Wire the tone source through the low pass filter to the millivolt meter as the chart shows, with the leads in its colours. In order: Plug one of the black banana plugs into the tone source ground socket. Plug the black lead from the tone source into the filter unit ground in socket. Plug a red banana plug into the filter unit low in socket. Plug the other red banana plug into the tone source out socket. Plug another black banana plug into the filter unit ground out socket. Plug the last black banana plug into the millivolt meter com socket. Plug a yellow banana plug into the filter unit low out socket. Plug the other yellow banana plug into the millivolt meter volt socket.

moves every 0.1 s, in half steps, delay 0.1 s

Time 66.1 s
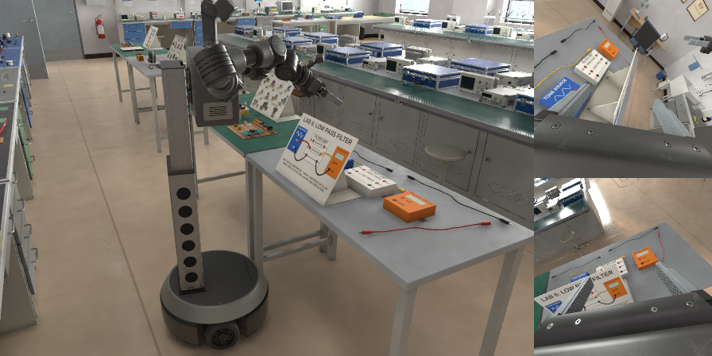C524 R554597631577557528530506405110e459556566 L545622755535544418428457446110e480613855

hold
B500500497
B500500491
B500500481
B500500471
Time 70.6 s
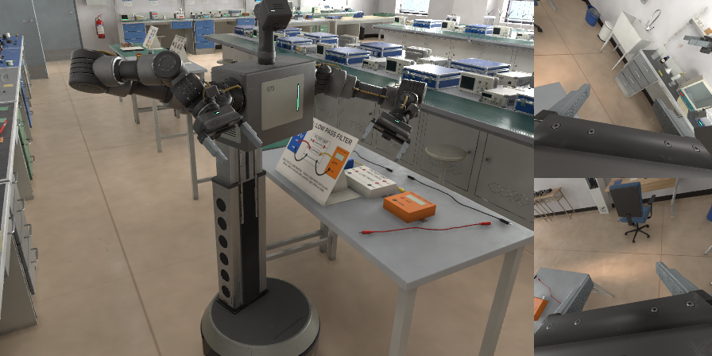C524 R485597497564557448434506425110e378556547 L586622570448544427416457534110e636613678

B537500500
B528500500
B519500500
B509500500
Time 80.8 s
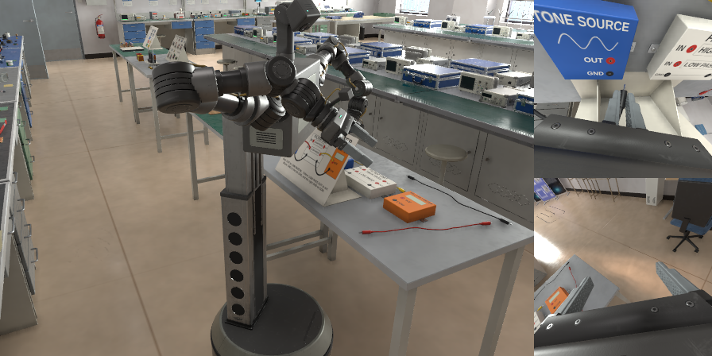C524 R561597499579557480472506404110e446556498 L576680733455579458546479413011e570577784

L462542505520484532500
L486538502512492517500
L498528500505498505500
L500516500
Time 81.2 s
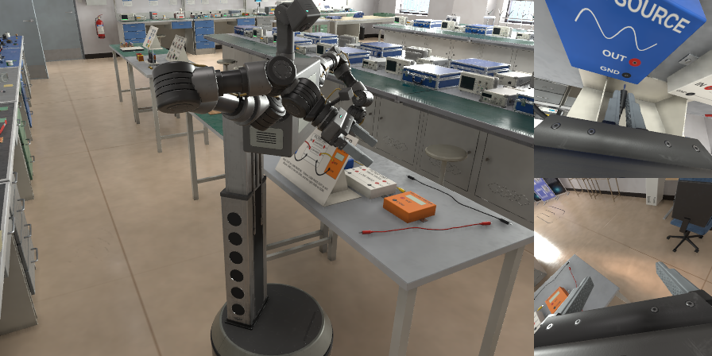C524 R561597499579557480472506404110e446556498 L569688734444574462556500417011e573588783

L500506498500500500500
hold
hold
L500500502
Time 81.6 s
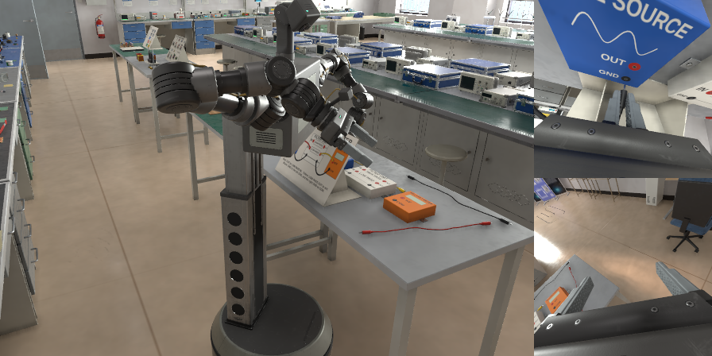C524 R561597499579557480472506404110e446556498 L569689734444573462556500417011e574591783

hold
hold
hold
hold
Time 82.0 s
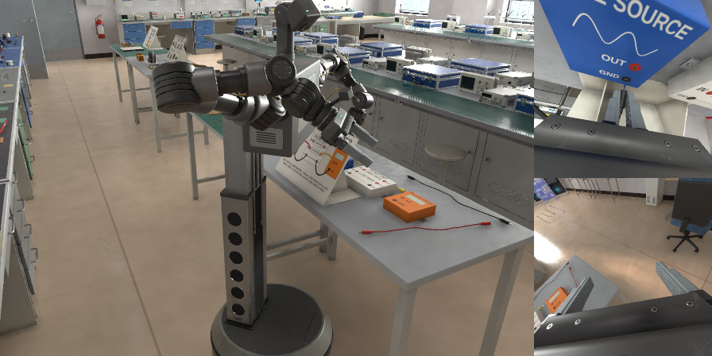C524 R561597499579557480472506404110e446556498 L569689734444574462556500417011e574591783

L500504500502500498500
L502510498
L500512498502500498500
L500510500
L500510500
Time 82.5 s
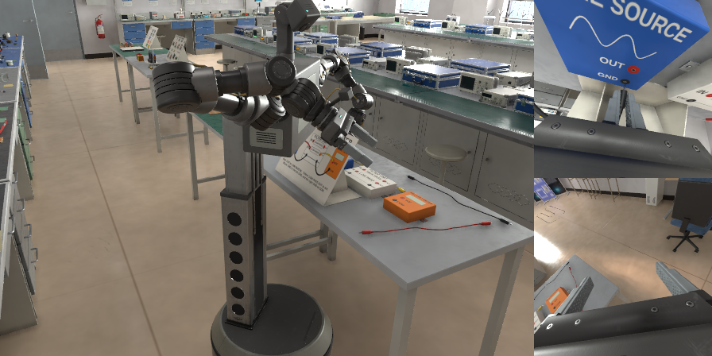C524 R561597499579557480472506404110e446556498 L569691734445575463556500417011e574591783

L500512500
L498514500
L502516500
L502518500
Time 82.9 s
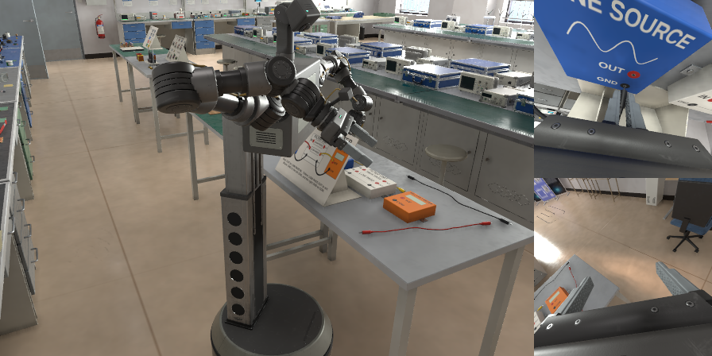C524 R561597499579557480472506404110e446556498 L569693734445575463556500417011e575593783

L500518500
L500518500
L500516500
L500512500
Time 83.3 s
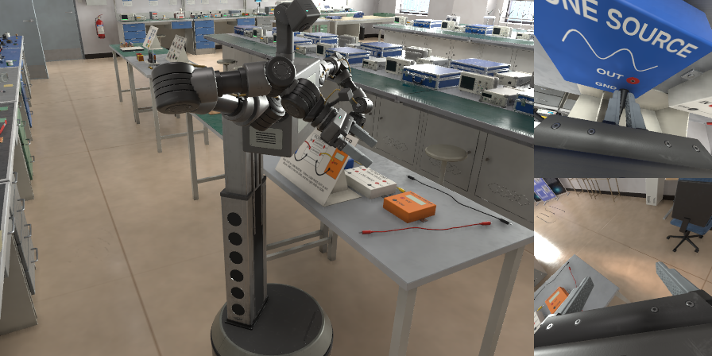C524 R561597499579557480472506404110e446556498 L569696734445574463556500417011e575595782

hold
hold
L500506500
L500498500
hold
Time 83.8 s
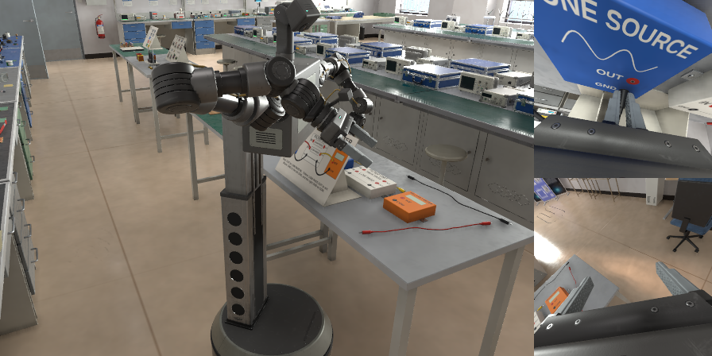C524 R561597499579557480472506404110e446556498 L569696734444574463556500417011e575596782

hold
hold
L500498500500500500510
hold
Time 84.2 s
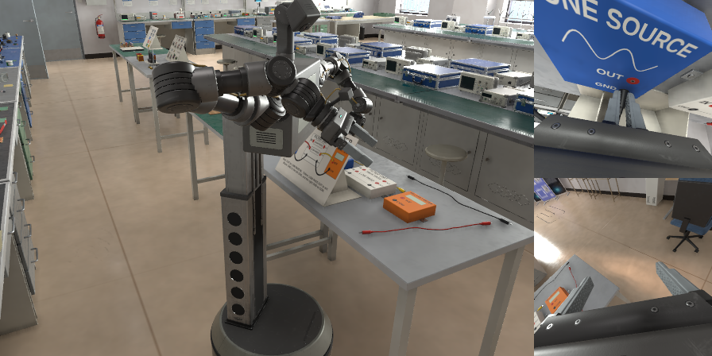C524 R561597499579557480472506404110e446556498 L569696734445575463556500417011e575595783

hold
hold
L502498500
L504494502
L509490505
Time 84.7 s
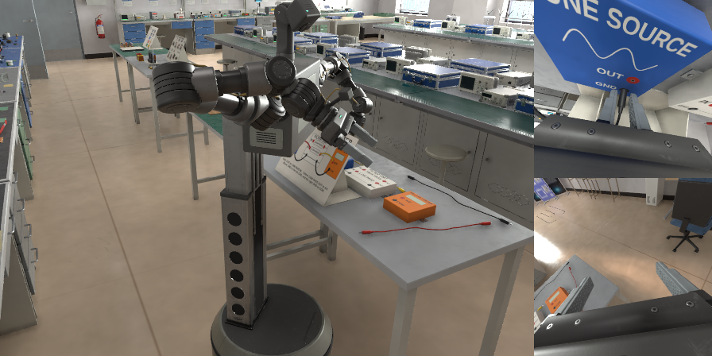C524 R561597499579557480472506404110e446556498 L569695734445575463556500417021e575595783

L516478512504498500500
L525468525512498497509
L531462553525496493500
L530464581537494489500
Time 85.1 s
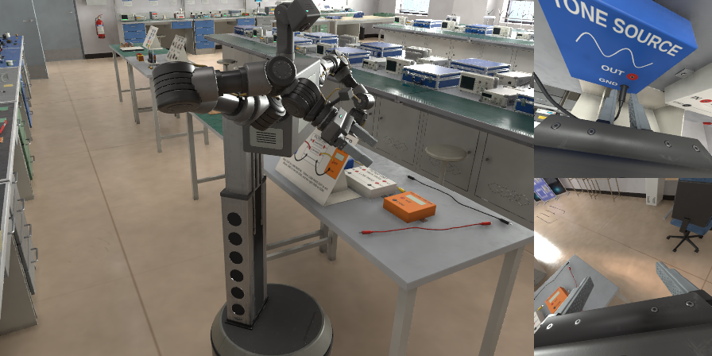C524 R561597499579557480472506404110e446556498 L573691737446577465557503418021e574591783

L524472596546492484500
L516482601552492480500
L512490599553492475500e476454503
L511492593553492473500
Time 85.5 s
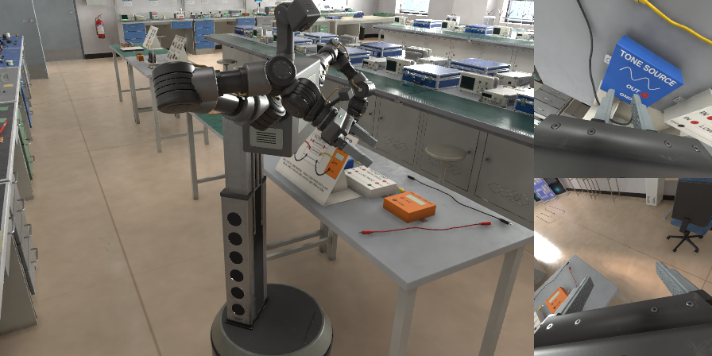C524 R561597499579557480472506404110e446556498 L578685756457590490563522425030e571578784

L511492589553490469500
L509494588552490467500
L508492586548490466500
L509492588546490464500
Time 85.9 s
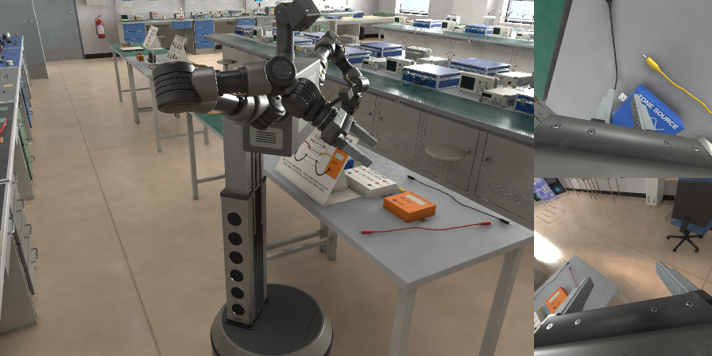C524 R561597499579557480472506404110e446556498 L580683775476594523574533441030e567571784

L509492592544490461500
L509492594541490459500
L508494598535490459500
L506498596530490462500
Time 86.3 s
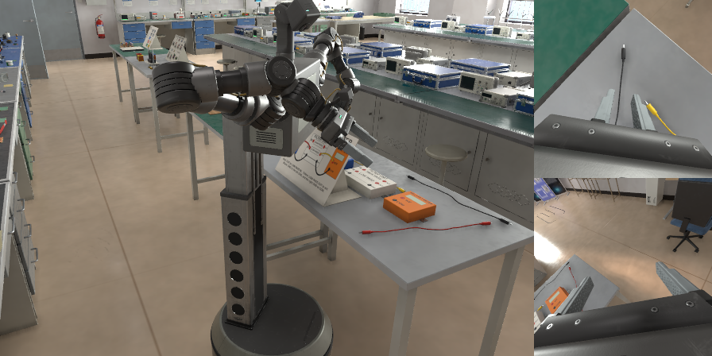C524 R561597499579557480472506404110e446556498 L582681795499586552587527457030e565567784

L506502596524490465500
L504510586518492470500
L503532572515494474500
L502552552512494478500
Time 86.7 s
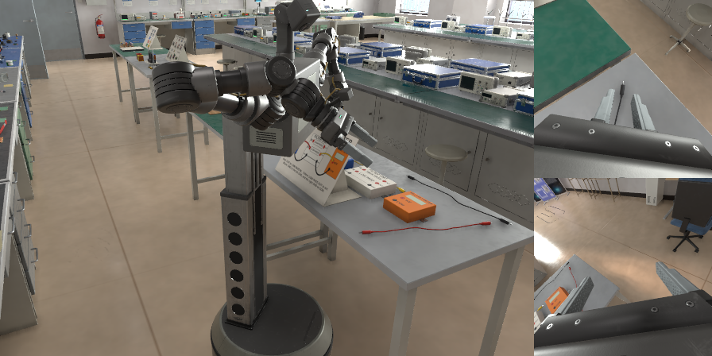C524 R561597499579557480472506404110e446556498 L584682814515573567594510468030e563567784

L501554528506496485500
L501544510503498492500
L500528500502500496500
L500516498
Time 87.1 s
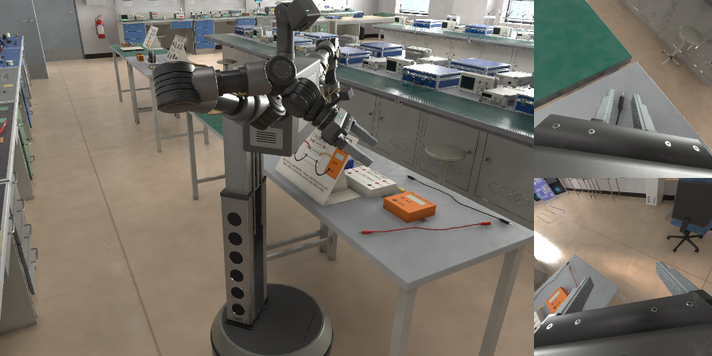C524 R561597499579557480472506404110e446556498 L584691822521567571596501471030e566577785

L498506498
L500504498
hold
hold
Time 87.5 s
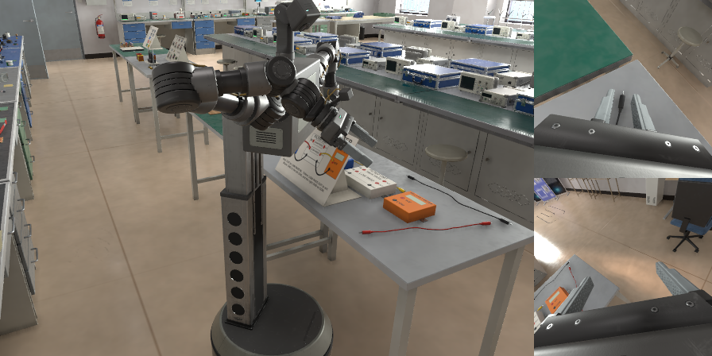C524 R561597499579557480472506404110e446556498 L584694822521567571596500471030e567580785

hold
hold
L500510502
L502522504
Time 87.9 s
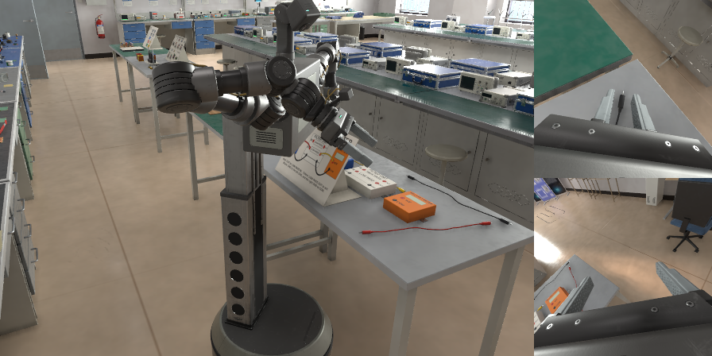C524 R561597499579557480472506404110e446556498 L584694822521567571596500471030e567580785

L507538507
L509548511500498500500
L507548509
L507540505
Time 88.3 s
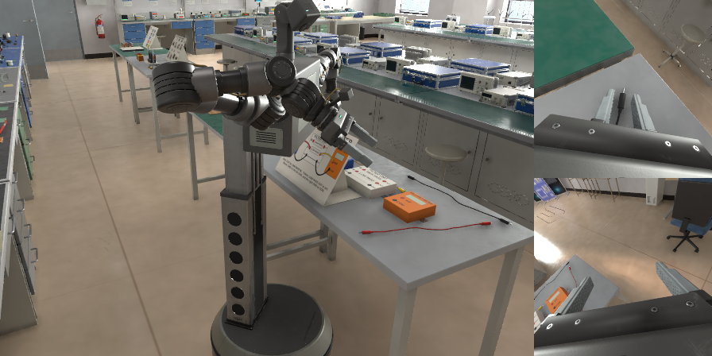C524 R561597499579557480472506404110e446556498 L585702824521567571596500472030e568587785

L502526502
L500514500
L500504500
hold
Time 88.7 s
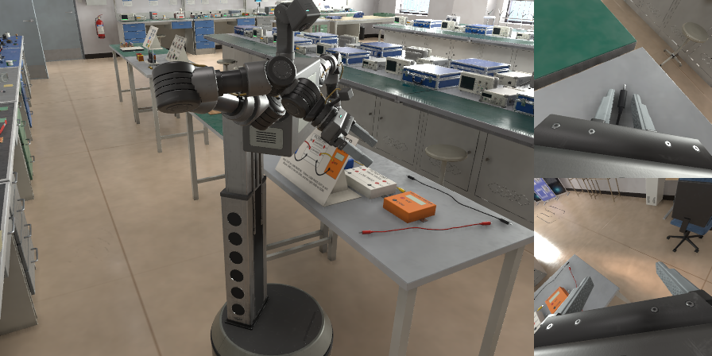C524 R561597499579557480472506404110e446556498 L586707824521567571596500472030e570593785

hold
L500500500500500500470
hold
hold
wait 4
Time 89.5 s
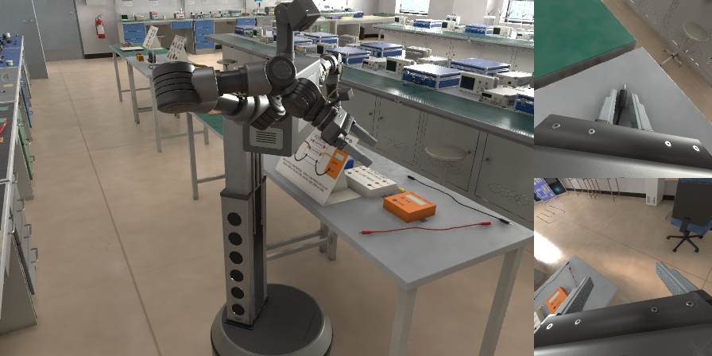C524 R561597499579557480472506404110e446556498 L586707824521567571596500472016e570593785

hold
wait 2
L500494500
L500484498
L501468492498500500500
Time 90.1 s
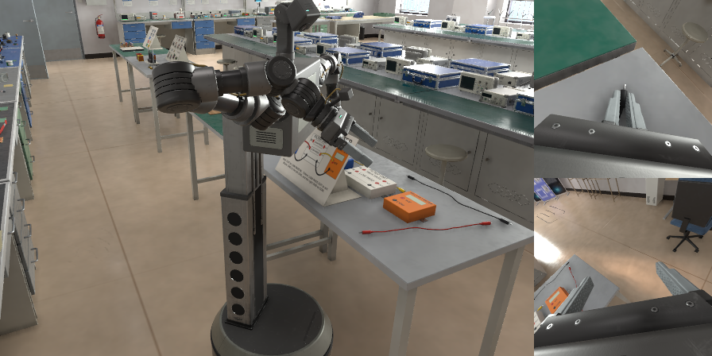C524 R561597499579557480472506404110e446556498 L586707824521567571596500472012e570593785

L500456482496500502500
L500450454493502505500
L503452423489504507500
L503460407487504510500
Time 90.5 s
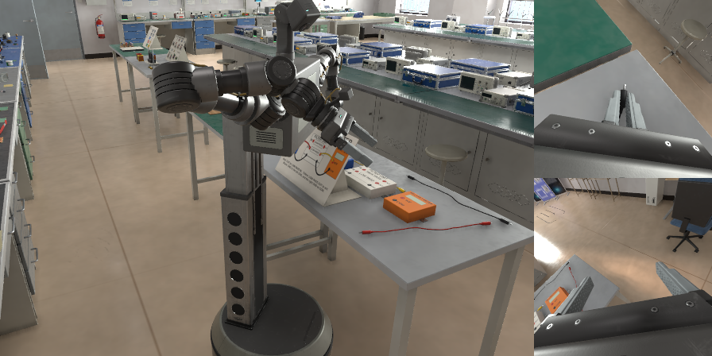C524 R561597499579557480472506404110e446556498 L586697817520570568596501471012e568584785

L504472403485504512500
L504478399482504514500
L502482399478504517500e496496500
L501482395472504517500e498500500
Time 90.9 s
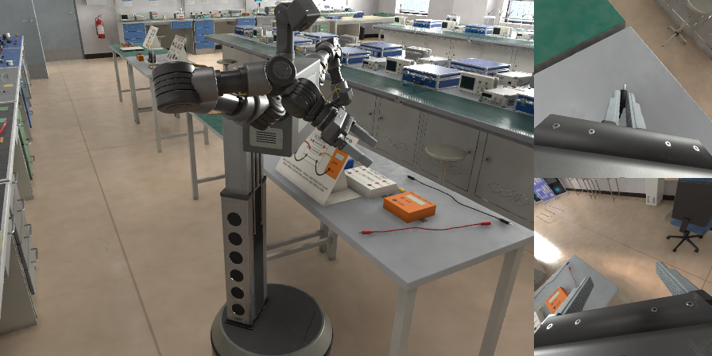C524 R561597499579557480472506404110e446556498 L587691796515580558594506467012e566578785

L501482393468504520500e500502500
L499482389464506522500
L499484389460506523500
L499486389457504525500
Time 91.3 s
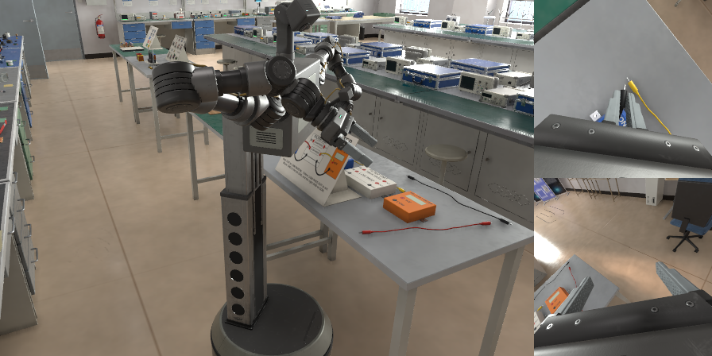C524 R561597499579557480472506404110e446556498 L587687773505593537591511461012e566577785

L499486389455504526500
L499486389453506524500
L499484389450506522500
L500482385450504522500
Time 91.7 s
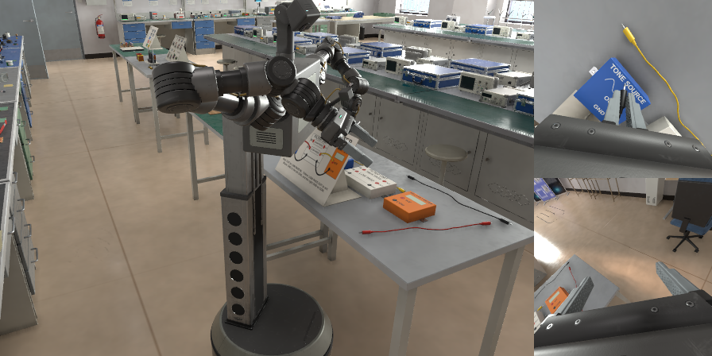C524 R561597499579557480472506404110e446556498 L586684750489599506587513453012e567578785

L500482385450504522500
L502484383452506520500
L502486383454506518500
L502488381458504517500
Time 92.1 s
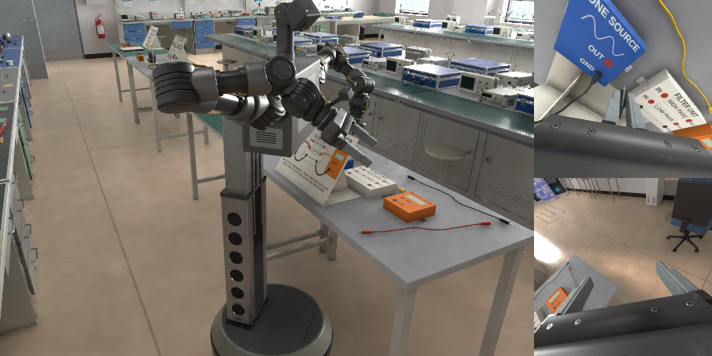C524 R561597499579557480472506404110e446556498 L586680726474593474584508446012e570582784

L502496385463502514500
L502518399469502510500
L503536421475504507500
L501544456484502504500
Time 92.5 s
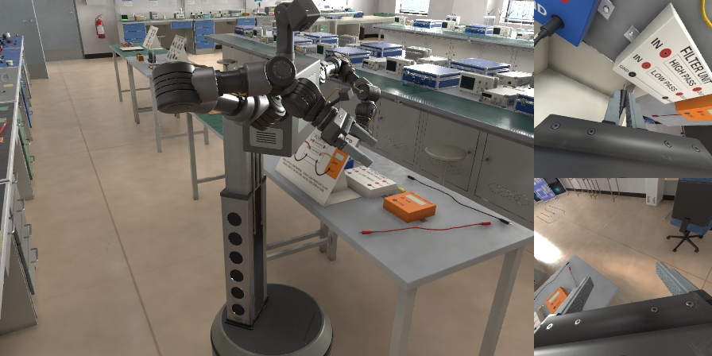C524 R561597499579557480472506404110e446556498 L586682703465581453582502442012e578595781

L500540484492500503500
L500528498
L498516500
hold
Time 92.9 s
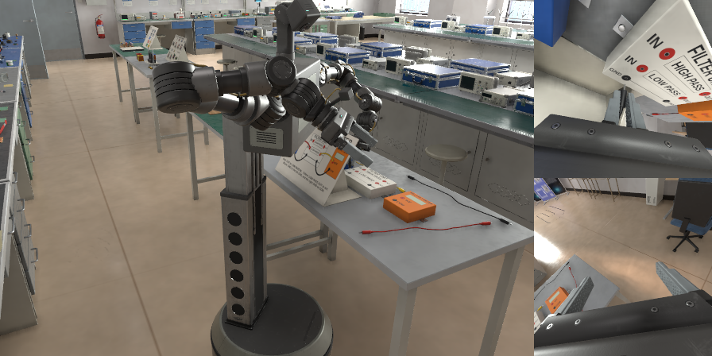C524 R561597499579557480472506404110e446556498 L587689699463577448581500442012e581603779

L500502500
hold
hold
hold
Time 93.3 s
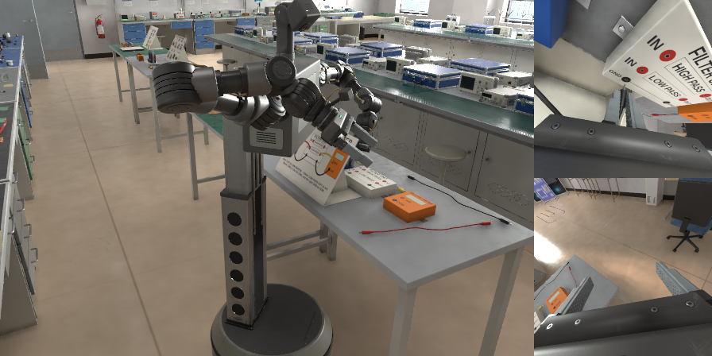C524 R561597499579557480472506404110e446556498 L587689699463577449581500442012e581604779

hold
hold
hold
L502504500496500500500
L504508500494500503500
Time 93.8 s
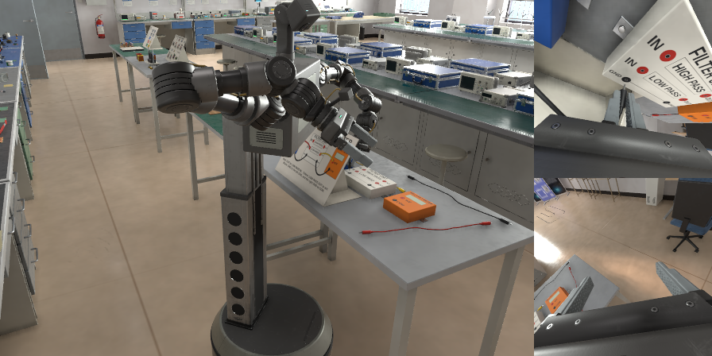C524 R561597499579557480472506404110e446556498 L586689699463577449581500442012e581604779

L502510500
L500510500
L500510500
L500512500
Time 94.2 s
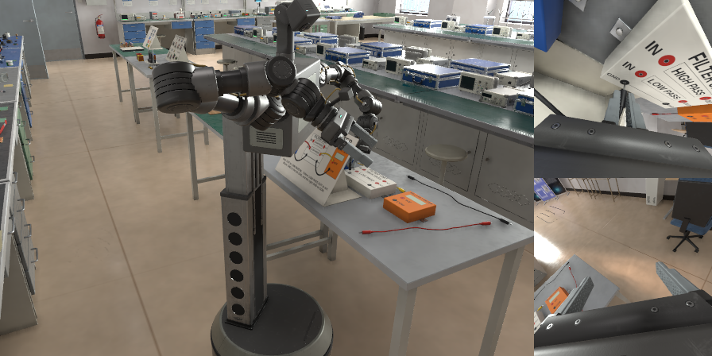C524 R561597499579557480472506404110e446556498 L587691699462576447581500442012e581605778

L500514500
L500518500
L502518500
L502516500
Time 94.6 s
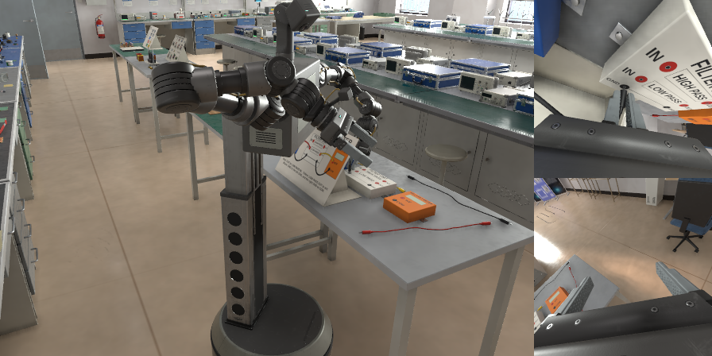C524 R561597499579557480472506404110e446556498 L587694699462575446581500442012e582607778

L502518500
L502518500
L502512500
hold
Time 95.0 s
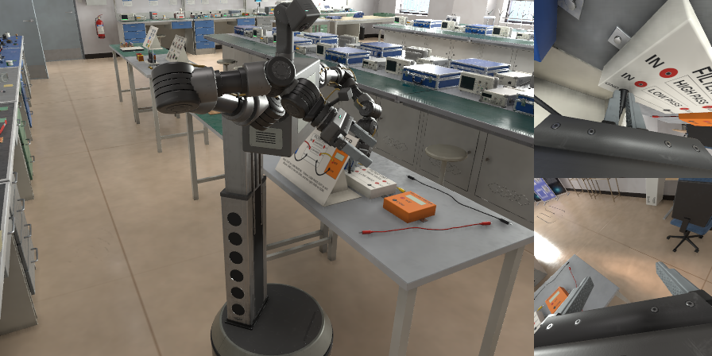C524 R561597499579557480472506404110e446556498 L587695699461575446581500442012e582608777

hold
L502506500
L502500500
L502498500
hold
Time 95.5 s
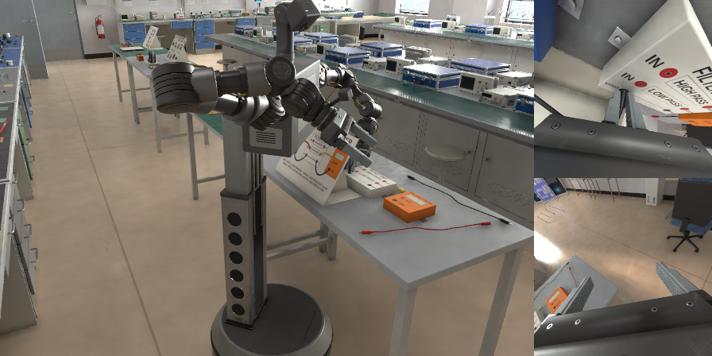C524 R561597499579557480472506404110e446556498 L587695699462575446581500442012e582608777

hold
L502498500500500498510
hold
hold
hold
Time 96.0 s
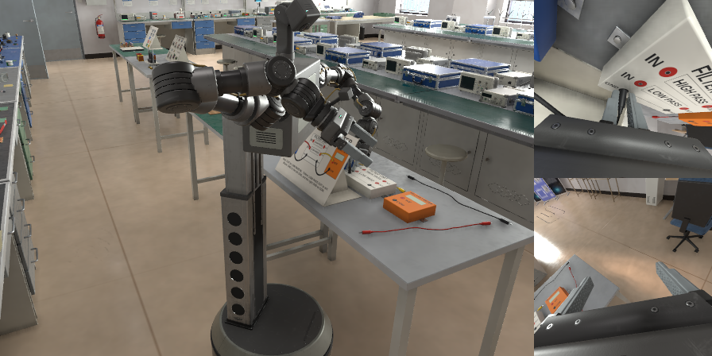C524 R561597499579557480472506404110e446556498 L587695699462576446581499442022e582608778

L498498500
L500492504
L505484507500502498500
L507470511498506496500
